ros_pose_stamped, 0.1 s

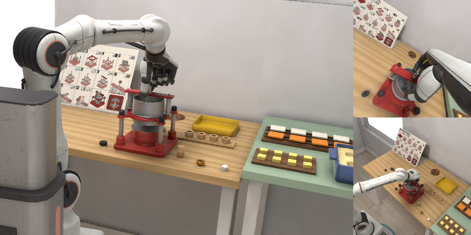R 563 -135 192, 9 11 -99, 99 -12 8, 24, tips 24 35 155, 24 98 156, 9 62 105, -14 58 92, -30 55 84. Base. Camera -944 -441 596, 95 13 -30, 16 -98 8
pose: {position: {x: 0.5628, y: -0.1355, z: 0.1919}, orientation: {x: -0.746, y: -0.662, z: -0.073, w: 0.012}}
gripper: {position: 0.0239}
thumb: {thumb_x: 0.0238, thumb_y: 0.0347, thumb_z: 0.1548}
index: {index_x: 0.0239, index_y: 0.0983, index_z: 0.1561}
middle: {middle_x: 0.0085, middle_y: 0.0616, middle_z: 0.1047}
ring: {ring_x: -0.0140, ring_y: 0.0582, ring_z: 0.0922}
little: {little_x: -0.0301, little_y: 0.0553, little_z: 0.0839}
base: {forward: 0.0000, left: 0.0000, turn_left: 0.000}

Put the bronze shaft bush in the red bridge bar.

pose: {position: {x: 0.5626, y: -0.1360, z: 0.2003}, orientation: {x: -0.746, y: -0.662, z: -0.073, w: 0.012}}
gripper: {position: 0.0237}
thumb: {thumb_x: 0.0238, thumb_y: 0.0348, thumb_z: 0.1548}
index: {index_x: 0.0238, index_y: 0.0983, index_z: 0.1560}
middle: {middle_x: 0.0085, middle_y: 0.0616, middle_z: 0.1057}
ring: {ring_x: -0.0140, ring_y: 0.0572, ring_z: 0.0942}
little: {little_x: -0.0295, little_y: 0.0553, little_z: 0.0842}
